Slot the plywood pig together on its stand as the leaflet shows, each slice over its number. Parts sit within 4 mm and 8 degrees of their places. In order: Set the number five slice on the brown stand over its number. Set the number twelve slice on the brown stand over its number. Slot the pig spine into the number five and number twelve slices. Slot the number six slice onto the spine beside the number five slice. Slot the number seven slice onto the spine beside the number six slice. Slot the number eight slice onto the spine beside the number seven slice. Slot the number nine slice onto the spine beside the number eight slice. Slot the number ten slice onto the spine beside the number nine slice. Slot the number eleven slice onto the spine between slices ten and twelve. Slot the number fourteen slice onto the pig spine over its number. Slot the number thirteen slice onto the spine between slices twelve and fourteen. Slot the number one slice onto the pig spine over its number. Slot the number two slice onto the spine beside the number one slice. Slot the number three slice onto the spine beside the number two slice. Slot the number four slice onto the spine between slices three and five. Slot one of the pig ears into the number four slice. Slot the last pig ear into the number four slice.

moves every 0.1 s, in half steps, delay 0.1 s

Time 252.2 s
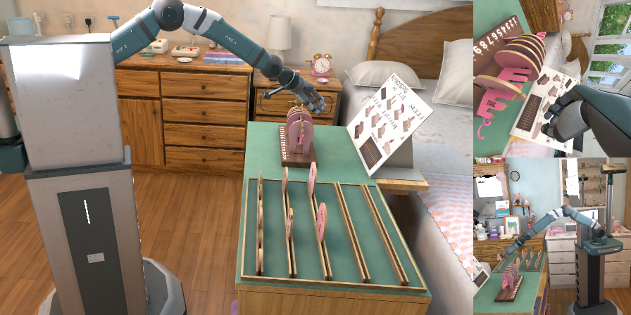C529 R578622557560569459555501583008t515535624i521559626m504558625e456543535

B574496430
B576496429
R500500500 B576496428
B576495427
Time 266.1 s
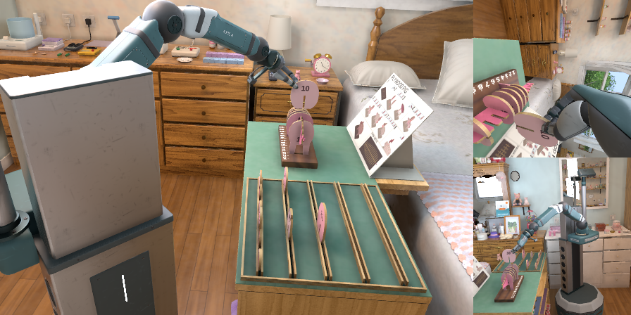C529 R557605577575567500502498600001t515537624i520553626m504554625e460541489

hold
hold
R500514500500502504500
R503528499500504507500t501514495
R503538499
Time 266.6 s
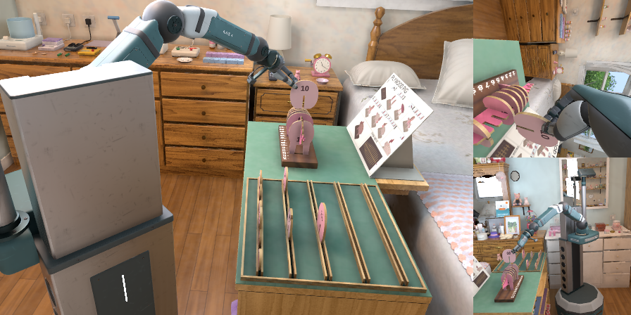C529 R557606577574567500502498600001t515537624i520553626m504554625e460541489

R501538498
R498524499
hold
hold
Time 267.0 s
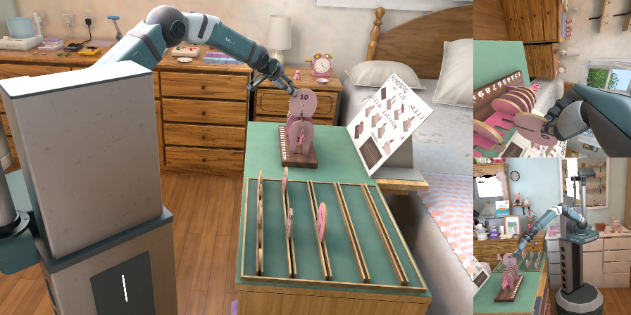C529 R557613577572569499504498600001t514537624i520553626m504554625e462544490

hold
hold
R501500498
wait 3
R502502501
R502504501
R502516501
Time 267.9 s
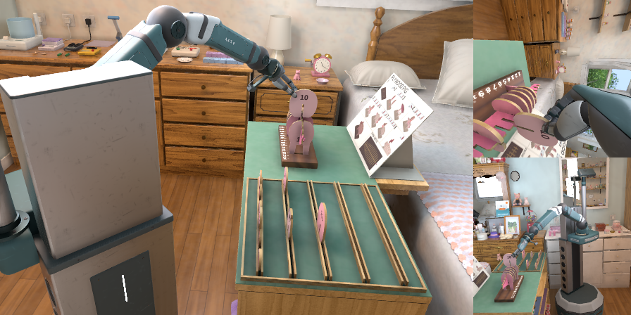C529 R557614577572569499504498600001t514537624i520553626m504554625e462544490

R500528500
R500534500
R500532500
R498532499
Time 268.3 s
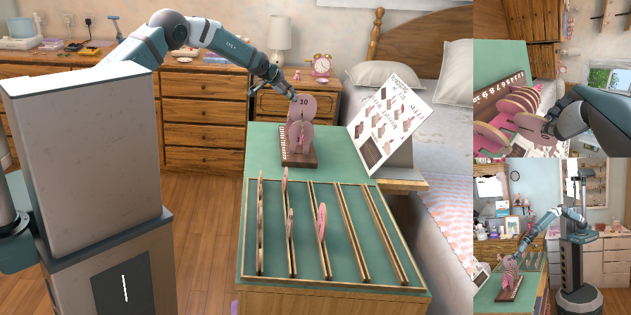C529 R557618577572569499504498600001t514537624i520553626m504554625e463546491

R498532499
R500520500
hold
hold
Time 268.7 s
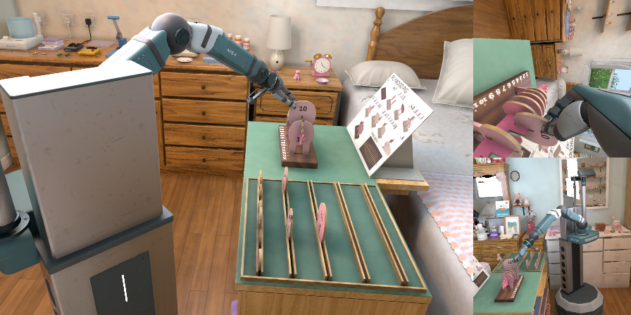C529 R557624577572569499504498600001t514537624i520553626m504554625e464549492

hold
R498500499
R498504499
R498516499
R500530500
